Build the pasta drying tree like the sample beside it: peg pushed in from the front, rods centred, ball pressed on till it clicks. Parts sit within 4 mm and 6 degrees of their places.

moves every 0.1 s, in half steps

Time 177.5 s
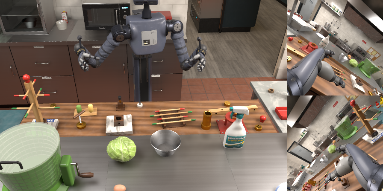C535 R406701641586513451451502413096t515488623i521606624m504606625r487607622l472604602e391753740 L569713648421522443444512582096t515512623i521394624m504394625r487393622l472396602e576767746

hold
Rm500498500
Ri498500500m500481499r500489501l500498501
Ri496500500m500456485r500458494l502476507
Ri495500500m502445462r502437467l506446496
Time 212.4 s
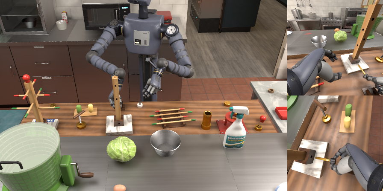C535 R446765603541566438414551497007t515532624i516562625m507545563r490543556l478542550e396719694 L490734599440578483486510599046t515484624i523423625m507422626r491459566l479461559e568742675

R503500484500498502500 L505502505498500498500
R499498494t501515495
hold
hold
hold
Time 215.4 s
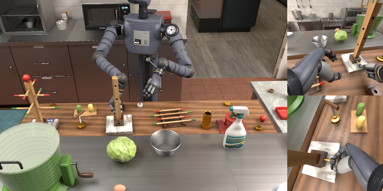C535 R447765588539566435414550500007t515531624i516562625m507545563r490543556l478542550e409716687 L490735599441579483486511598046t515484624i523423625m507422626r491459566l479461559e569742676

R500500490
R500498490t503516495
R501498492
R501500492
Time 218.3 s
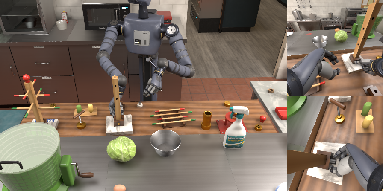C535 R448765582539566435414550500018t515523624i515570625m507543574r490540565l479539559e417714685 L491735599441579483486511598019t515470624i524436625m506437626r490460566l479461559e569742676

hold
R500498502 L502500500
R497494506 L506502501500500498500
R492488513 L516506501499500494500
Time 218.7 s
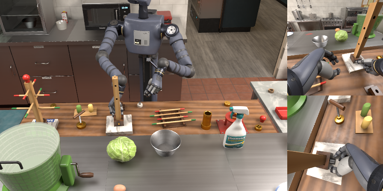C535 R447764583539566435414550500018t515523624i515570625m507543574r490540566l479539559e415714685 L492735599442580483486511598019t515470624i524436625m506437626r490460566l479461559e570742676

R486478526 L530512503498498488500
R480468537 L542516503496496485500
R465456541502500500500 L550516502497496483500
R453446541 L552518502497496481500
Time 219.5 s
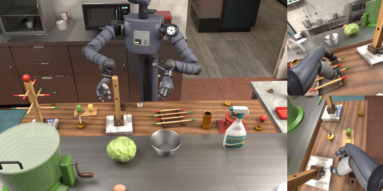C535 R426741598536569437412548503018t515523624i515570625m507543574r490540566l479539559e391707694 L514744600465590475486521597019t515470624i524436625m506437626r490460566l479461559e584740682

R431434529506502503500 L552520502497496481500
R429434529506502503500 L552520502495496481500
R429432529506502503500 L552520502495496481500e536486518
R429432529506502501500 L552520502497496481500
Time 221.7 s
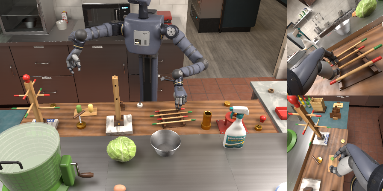C535 R384702616529577443411543513018t515523624i515570625m507543574r490540566l479539559e369686710 L541763597496594467488532594019t515470624i524436625m506437626r490460566l479461559e597738693

L498534488
L500530490
L499522494
L499514496
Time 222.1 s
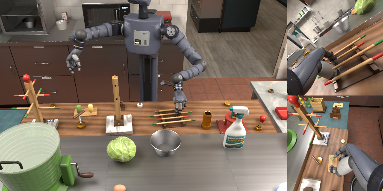C535 R384702616529577443411543512018t515523624i515570625m507543574r490540566l479539559e369686710 L541770594496594467488532594019t515470624i524436625m506437626r490460566l479461559e594741693

hold
hold
Lm500502499
Lt500496500i500504500m500506499
hold
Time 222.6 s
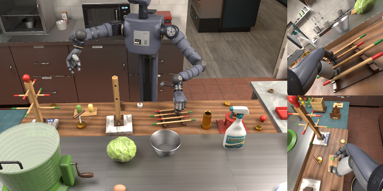C535 R384702616529577443411543512018t515523624i515570625m507543574r490540566l479539559e369686710 L541771594496594467488532594017t515470624i524437625m506439625r490460566l479461559e594741693

Li500505500m500504500
Lt500497500i500505500m500504500
Lt500497500i500505500m500504500
Li500505500m500499500
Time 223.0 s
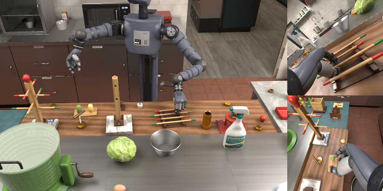C535 R384702616529577443411543512018t515523624i515570625m507543574r490540566l479539559e369686710 L541770594496594467488532594008t515466624i524443626m506443625r490460566l479461559e594741693

Lt499500500i500501500m500501500
L500502500t500496499i499502499m500503499r500500499l500499499
Lt500495499r500500497l500500498
Lt500494499i499503499m500504499l500500497
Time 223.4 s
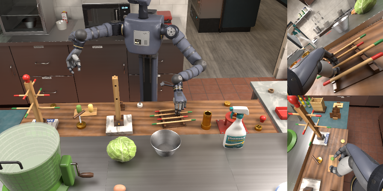C535 R384702616529577443411543512018t515523624i515570625m507543574r490540566l479539559e369686710 L541770594496594467488533594007t515466624i523444625m507444625r490460564l479461558e594741693

Li500503499r500500497l501500497
Lr500500497
Lr500500497l500499498
hold
hold
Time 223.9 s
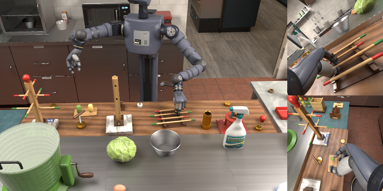C535 R384702616529577443411543512018t515523624i515570625m507543574r490540566l479539559e369686710 L541770594496594467488533594006t515465625i524444625m507444626r490460561l479460555e594741693

L500496500r500499499l500499499e505492497
L500486500
L494468497498500502500
L483446493496500501500
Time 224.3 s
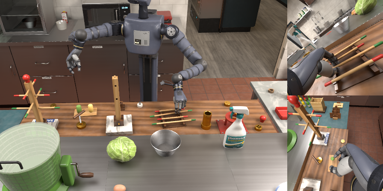C535 R384702616529577443411543512018t515523624i515570625m507543574r490540566l479539559e369686710 L541767594496594466488533594006t515466625i524445625m507444626r490459560l478459554e595739692

L462434484492502499500t501494498r500499499
L440434470486504498500
L427436464484504497500
L423438461484504497500
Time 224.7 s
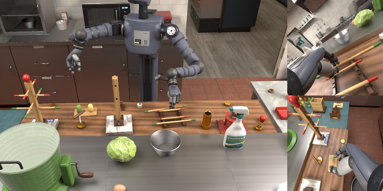C535 R384702616529577443411543513018t515523624i515570625m507543574r490540566l479539559e369686710 L529753588496591458490541591006t516465624i524445625m507444626r490458559l478459554e586740684

L423438463482504497500
L425436464482504499500e440492454
L426440466484504499500e442486456
L430444467486504500500
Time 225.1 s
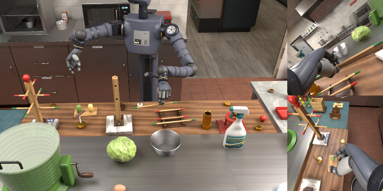C535 R384701616529577443411543513018t515523624i515570625m507543574r490540566l479539559e369686710 L512739579496585448494552585006t516465624i524445625m507444626r490458559l478459554e572739674

L437456474488502500500
L448474484492502499500
L465488492496500499500
L478496499
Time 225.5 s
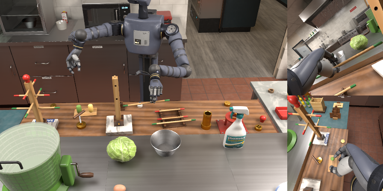C535 R383702616529577443411543513018t515523624i515570625m507543574r490540566l479539559e369686710 L500732575496582443495557582006t516465624i524445625m507444626r490458559l478459554e561737669

L490498500
hold
L500500500
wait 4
L500500500
hold
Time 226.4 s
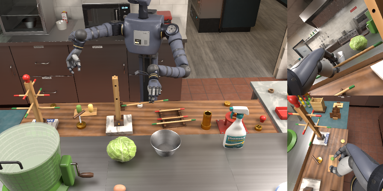C535 R384702616529577443411543513018t515523624i515570625m507543574r490540566l479539559e369686710 L499732575496582442495557582006t516465624i524445625m507444626r490458559l478459554e560737668

hold
L498498502499504504500
L496496501499506506500
L498496502499506506500
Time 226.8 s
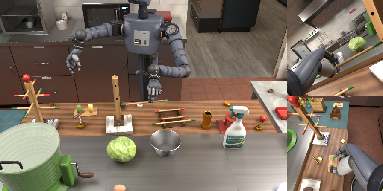C535 R384702616529577443411543512018t515523624i515570625m507543574r490540566l479539559e369686710 L498732575492581442496558582006t516465624i524445625m507444626r490458559l478459554e561737669

L500498502499506506500
hold
hold
hold
L500498498
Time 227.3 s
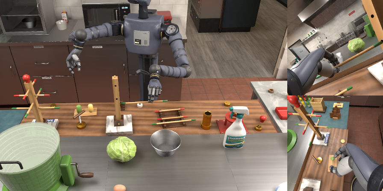C535 R384702616529577443411543513018t515523624i515570625m507543574r490540566l479539559e369686710 L498732575489581442496558582006t516465624i524445625m507444626r490458559l478459554e562738669

L501498496
L498498498
L494498499t501494498i500501500m499504498
L490498500
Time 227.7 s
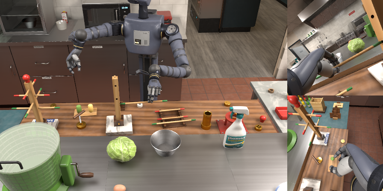C535 R384702616529577443411543513018t515523624i515570625m507543574r490540566l479539559e369686710 L497731574489581442496558582006t516465624i524444625m507444626r490458559l478459554e561737669

L488500500
L492500501
hold
L498498500i499503499m500503498
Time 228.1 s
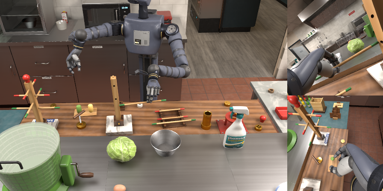C535 R384702616529577443411543512018t515523624i515570625m507543574r490540566l479539559e369686710 L496731574489581442496558582006t516465624i524444626m506445625r490458559l478459554e560737669

hold
L500500500
L506500501
L514500504
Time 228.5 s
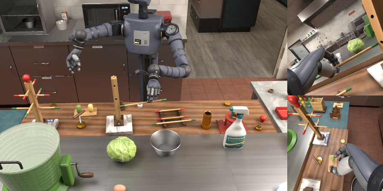C535 R384702616529577443411543512018t515523624i515570625m507543574r490540566l479539559e369686710 L496731574489581442496558582006t516465624i524444626m506445625r490458559l478459554e560737669

L510498514
L502496523
L501498518
Lt499498500m500501500
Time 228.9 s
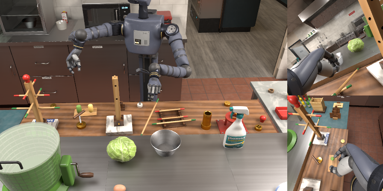C535 R384701616529577443411543512018t515523624i515570625m507543574r490540566l479539559e369686710 L497731578489581442496558582000t517460623i523447625m506447624r490458559l478459554e562738670

L500500500
Lt499502502i500502501m500500502r500502507l501502506
Lt499499501i500503500m500503501
Lt499498501
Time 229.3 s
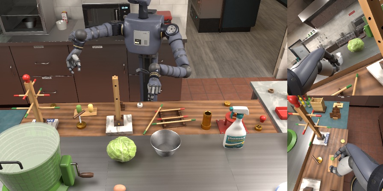C535 R384702616529577443411543513018t515523624i515570625m507543574r490540566l479539559e369686710 L497731578489581442496558582000t515461624i523448626m506448625r490460564l479461558e562738670

Lt500496500
Lt500497499i500502500m500502499
Lt501494498i500504499m500503498r500500497l500500498
Lt500496498i500503499m500503499
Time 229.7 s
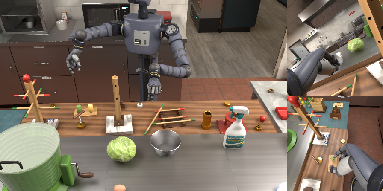C535 R384702616529577443411543512018t515523624i515570625m507543574r490540566l479539559e369686710 L497731578489581442496558582000t515459624i524450625m506450625r490460564l479461558e562738670

Lt500496499m500502499r500500497l501500497
Lr500499498l501499498
Lr500499498l500499498
hold
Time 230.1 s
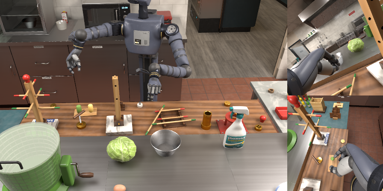C535 R384702616529577443411543512018t515523624i515570625m507543574r490540566l479539559e369686710 L497731578489581442496558582000t515459624i524450625m506450625r490459562l479460556e562738670

Lr500499499
hold
hold
hold
R490502511498504498500 L514506500502500500500t500497499i499501500m500501500
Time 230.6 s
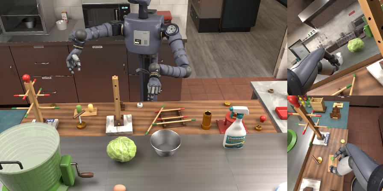C535 R384702616529577443411543512018t515523624i515570625m507543574r490540566l479539559e369686710 L497731578489581442496558582000t515459624i524450625m506450625r490459561l479460555e562738670

R476504523499508496500 L530514501506498499500t500502499i500496500m500496500r500501502l500500501
R457506542497514491500 L550524502508496499500t500508500i501489501m500490500r500500502l500500502
R440508557496520487500 L570534503512494500500t500511500i501487501m500487500r500500502l500500503
R429510566496524485500 L582540505514494498500i500490500r500500502l500500502
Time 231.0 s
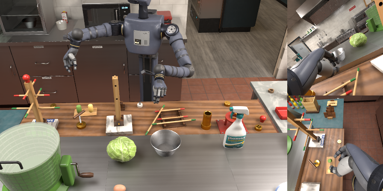C535 R375703624527574438415549521018t515523624i515570625m507543574r490540566l479539559e363688719 L508737578491585447494552585010t515465624i525440626m507441625r490459563l478460557e569739673

R426512569497524483500 L587542504516494499500l500500502
R428512570495524483500 L589544502516494499500r500500502e559488524
R428512568494524485500 L589544502516494499500
R427512567496524485500 L587542504516494499500r500501501l501501501
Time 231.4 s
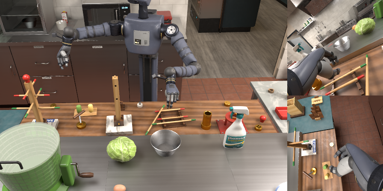C535 R358705639524568431427560533018t515523624i515570625m507543574r490540566l479539559e356691736 L528746579494590458490542590019t515470624i524436625m507436625r490459565l478460559e582737678

R428510568496524485500 L583544501514494500500r500501501
R435510563496522485500 L567542497512496500500
R445510552498518488500 L549542496510498500500
R460508534499514492500 L525534494504498499500
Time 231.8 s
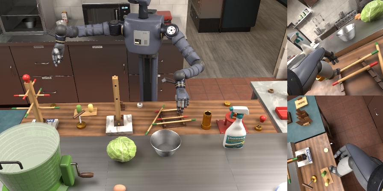C535 R344707653519564425440568543018t515523624i515570625m507543574r490540566l479539559e352692751 L543756579495594467488533594019t515470624i524436625m507436625r490460566l479461560e588736683

R476504521499508496500 L507522493
R489502508 L499510496
R495500503500502500500
L500500500
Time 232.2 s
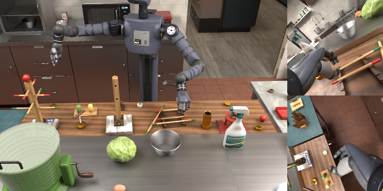C535 R340708656517563424444569544018t515523624i515570625m507543574r490540566l479539559e352692754 L544759578496594467487533594019t515470624i524436625m507436625r490460566l479461560e588737683

hold
L500502500
L499514496
L498528489
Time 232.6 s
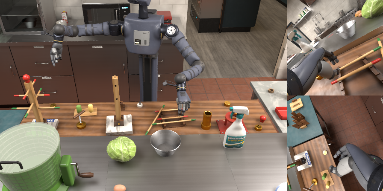C535 R340708656517563424444569545018t515523624i515570625m507543574r490540566l479539559e352692754 L544760578496594467487532594019t515470624i524436625m507436625r490460566l479461560e588737683

L498536488
L498538488
L498534488
L500526490
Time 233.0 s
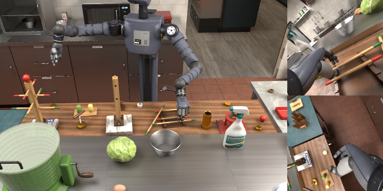C535 R340708656517563424443569545018t515523624i515570625m507543574r490540566l479539559e352692754 L543768575496594467487532594019t515470624i524436625m507436625r490460566l479461560e584740683

L499518494
L500510498
L500504500
hold
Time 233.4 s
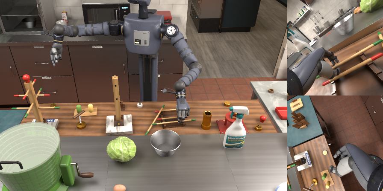C535 R340708656517563424444569545018t515523624i515570625m507543574r490540566l479539559e352692754 L543771574496594467487533594019t515470624i524436625m507436625r490460566l479461560e583741683

hold
hold
hold
hold
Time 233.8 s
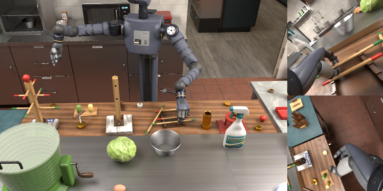C535 R340708656517563424443569545018t515523624i515570625m507543574r490540566l479539559e352692754 L543771574496594467487533594019t515470624i524436625m507436625r490460566l479461560e583741683

Lt500496500i500505500m500505500
hold
Lt500496500i500505500m500505500
Lt500496500i500506500m500505500
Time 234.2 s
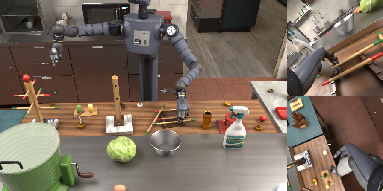C535 R340708656517563424443569545018t515523624i515570625m507543574r490540566l479539559e352692754 L543771574496594467487532594010t515466624i524441625m507441625r490460566l479461560e583741683

Li500505500m500505500
Lt500501500m500506500
Lt500497499i499502499m500501499l500500499
Lt500493498i499503498m499502498r500500497l500500498
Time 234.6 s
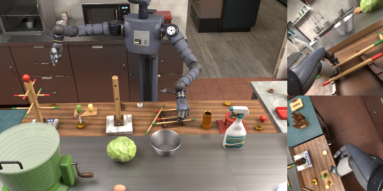C535 R340708656517563424444569545018t515523624i515570625m507543574r490540566l479539559e352692754 L543771574496594467487533594007t515467625i525444626m507444626r490460566l479461560e583741683

Li499502499m499501498l501500497
Lt501493498i499503499m500503499r500500497
Li499504499m500503499r500500497l501500497
hold
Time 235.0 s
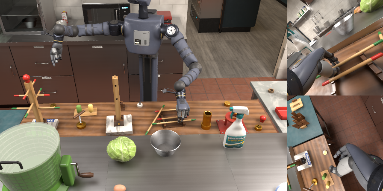C535 R340708656517563424443569545018t515523624i515570625m507543574r490540566l479539559e352692754 L543771574496594467487533594006t515465624i524444626m507444626r491460562l480461556e583741683

Lr499499498
L500498500r499499498l500499499
L500488500
L498474500
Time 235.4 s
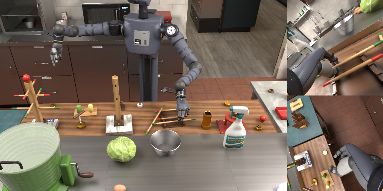C535 R340708656517563424443569545018t515523624i515570625m507543574r490540566l479539559e352692754 L543769574496594467487533594006t515465624i524444626m506444625r490459560l479460554e583740682

L488456500498500500500r500499499l500499499e506484489
L471442502494502499500
L447434504490502498500
L424434504486502500500
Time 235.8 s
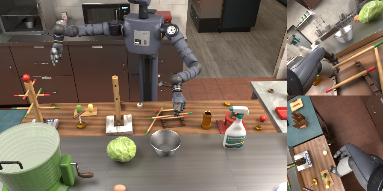C535 R341708656517563424443569545018t515523624i515570625m507543574r490540566l479539559e352692754 L534756574496592461489538592006t515465624i524444626m506444625r490459559l479459554e582738679

L418436503484504499500
L418438505484504497500
L418436505484504497500
L418438503484504499500
